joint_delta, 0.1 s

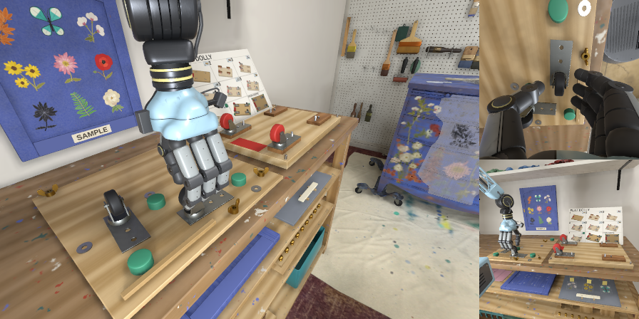R joints -39 39 -47 121 47 41 157, 609 41 82, 1 0 -100, -95 30 0, 53, tips 0 -40 176, 30 36 178, 0 37 178, -30 37 178. Torso joints 497. Base. Camera 357 304 321, 42 -77 -48, -89 -46 -4

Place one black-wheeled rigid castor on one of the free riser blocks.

R519516525503525479479491t500505500i500495500m500495500r500495500
